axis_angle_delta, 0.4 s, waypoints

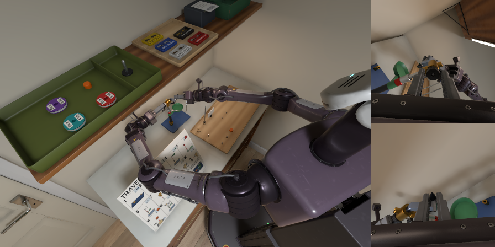R 735 163 217, 64 68 -35, 29 -64 -71, 12. L 686 277 235, 42 -91 0, -46 -21 86, 31. Base. Camera 15 390 988, 55 -20 -81, -41 -91 -5

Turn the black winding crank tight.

right position: 0.0 0.0 0.0; rotation: 0.99 0.02 0.10 0.1; gripper: 0.0
left position: 0.0 0.1 -0.1; rotation: -0.42 0.91 0.00 52.4
base: 0.0 0.0 0.0
